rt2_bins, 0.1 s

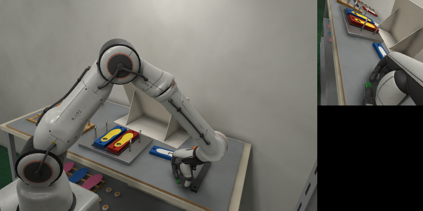R 444 -309 12, 0 0 -100, 70 72 0, 7, tips 24 46 154, 25 87 157, 9 62 105, -15 57 94, -30 56 85. Base. Camera -344 -496 683, 85 34 -39, 42 -90 11

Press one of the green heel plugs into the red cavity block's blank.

0 128 128 128 128 128 128 250 128 128 128 129 126 128 128 128 128 128 128 128 128 128 128 128 128 128
